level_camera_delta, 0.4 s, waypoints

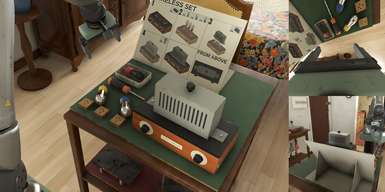R -123 567 887, 9 94 33, -80 26 -54, 110. Camera 794, 2 67 75, 100 -3 0

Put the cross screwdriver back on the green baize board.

done
